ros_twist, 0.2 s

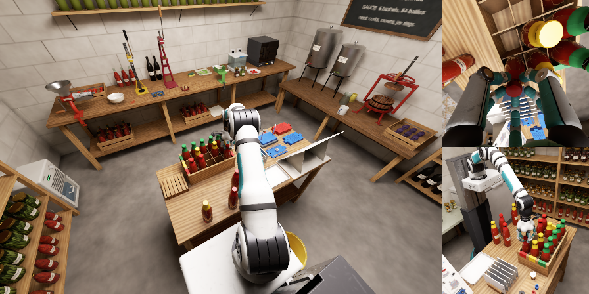R 681 -267 219, -1 -1 -100, 30 -95 0, 35, tips 0 -26 146, 24 -8 146, 15 21 146, -15 21 146, -24 -8 146. Base. Camera 15 147 1010, 61 -33 -72, -47 -88 0

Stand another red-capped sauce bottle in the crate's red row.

twist: {linear: {x: -0.004, y: -0.001, z: 0.066}, angular: {x: 0.00, y: 0.00, z: 0.00}}
gripper: {position: 0.039}
thumb: {thumb_x: 0.000, thumb_y: -0.007, thumb_z: 0.004}
index: {index_x: 0.000, index_y: 0.000, index_z: 0.000}
middle: {middle_x: 0.000, middle_y: 0.000, middle_z: 0.000}
ring: {ring_x: -0.004, ring_y: 0.006, ring_z: 0.004}
little: {little_x: -0.006, little_y: -0.002, little_z: 0.006}
cmd_vel: {linear: {x: 0.000, y: 0.000}, angular: {z: 0.00}}
